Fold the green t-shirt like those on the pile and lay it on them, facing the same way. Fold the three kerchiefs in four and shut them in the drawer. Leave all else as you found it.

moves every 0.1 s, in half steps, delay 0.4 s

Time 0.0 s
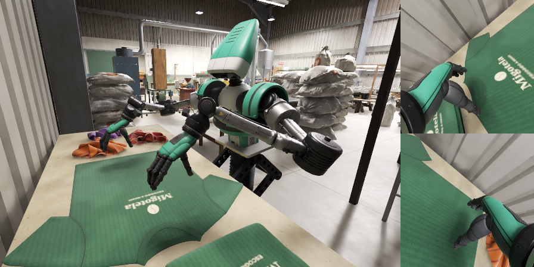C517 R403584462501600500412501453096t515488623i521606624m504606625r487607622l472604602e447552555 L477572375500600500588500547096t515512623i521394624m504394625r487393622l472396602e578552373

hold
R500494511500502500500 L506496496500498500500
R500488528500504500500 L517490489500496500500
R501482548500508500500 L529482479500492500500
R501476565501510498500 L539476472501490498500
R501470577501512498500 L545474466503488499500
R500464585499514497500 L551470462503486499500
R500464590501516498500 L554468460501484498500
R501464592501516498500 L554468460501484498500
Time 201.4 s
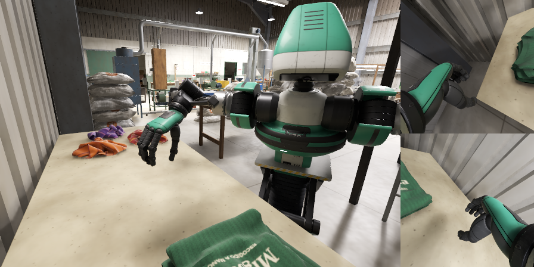C517 R471557371489598486437482424056t515512624i521582625m504582625r487582622l472584609e473528479 L610557292496599483525517595055t515488625i521418625m504418625r487418622l472416609e697529355

L500498500
B497499498
B492496495
B486493492
B481491489
B475489485
B470487482
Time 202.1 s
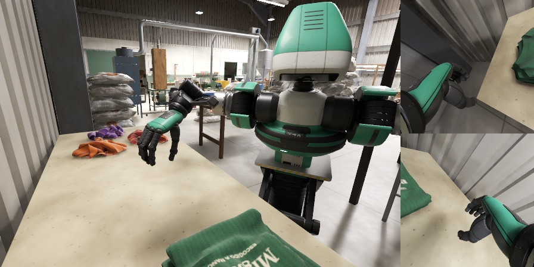C517 R471557373489598487437483424056t515512624i521582625m504582625r487582622l472584609e474528482 L609557292496599484525517595055t515488625i521418625m504418625r487418622l472416609e696529356

B465484479
B460482476
B455480474
B452479472
B448478469
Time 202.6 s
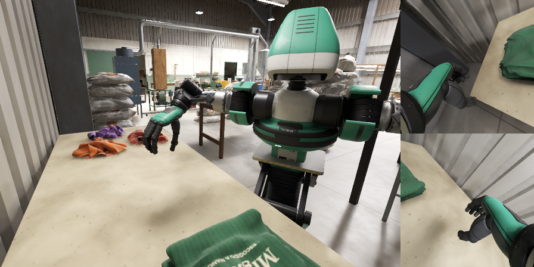C517 R469557396488598487432482428056t515512624i521582625m504582625r487582622l472584609e478528505 L602557308495599484531517594055t515488625i521418625m504418625r487418622l472416609e693529366

B445477467
B443475466
B441474465
B439474464
B439474464
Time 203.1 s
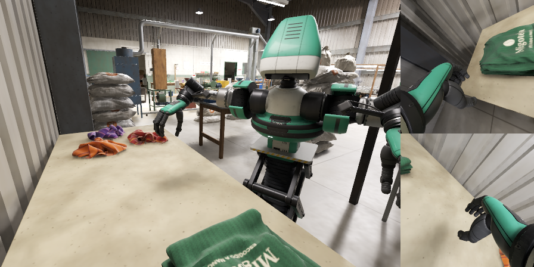C517 R469557435487598488426482435056t515512624i521582625m504582625r487582622l472584609e487528537 L593557334493599485540517590055t515488625i521418625m504418625r487418622l472416609e689529381

B439474464
B439474464
B440474465
B441474465
B443475466
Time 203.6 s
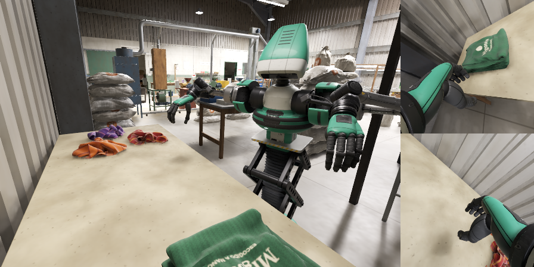C517 R475557488485598490418482446056t515512624i521582625m504582625r487582622l472584609e507528586 L584557371491599485552517584055t515488625i521418625m504418625r487418622l472416609e686529404

B446477468
B450478470
B453479472
B457481475
B461483477
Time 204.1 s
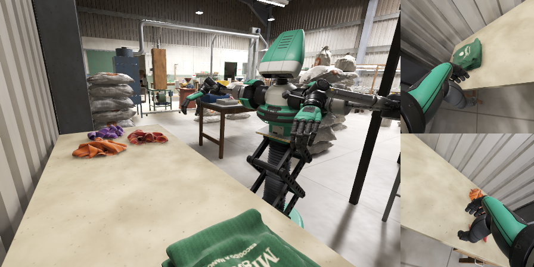C517 R489557543484598492411482458056t515512624i521582625m504582625r487582622l472584609e537528639 L580556411489599487563517575055t515488625i521418625m504418625r487418622l472416609e686529431

B466485480
B471487483
B476489486
B482492489
B488494492
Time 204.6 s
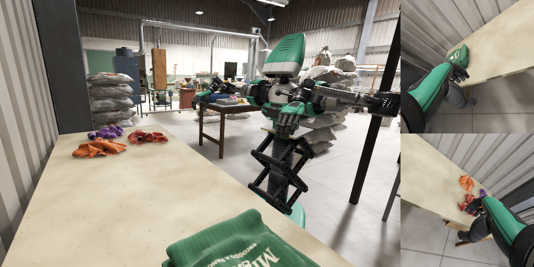C517 R503557577483598493407482467056t515512624i521582625m504582625r487582622l472584609e560528668 L581556437488598488570517569055t515488625i521418625m504418625r487418622l472416609e688529447

B494497496
hold
hold
hold
hold
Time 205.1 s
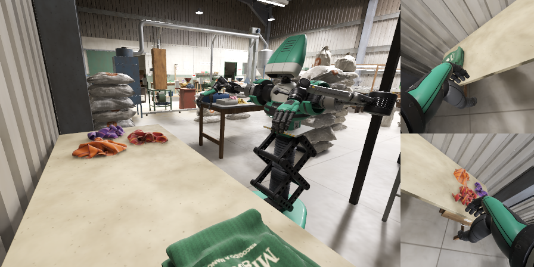C517 R509557590483598494406482470056t515512624i521582625m504582625r487582622l472584609e569528679 L582556448487598488573517567055t515488625i521418625m504418625r487418622l472416609e689529454

hold
R512500492501498496500t500506500i500494500m500494500r500494500l500493500 L497500518501504496500t500494500i500506500m500506500r500506500l500506500
R522502481503494493500t500511500i500489500m500489500r500489500l500488500 L493502536505508493500t500489500i500511500m500511500r500511500l500512500
R533504470504492489500t500508500i500492500m500492500r500492500l500493500 L488504553507512492500t500488500i500511500m500512500r500511500l500511500
R539504464507490488500t500510499m500498500r500495500l501496500 L486504570509514488500t501491498i500505499m500503499r500506500l500505500
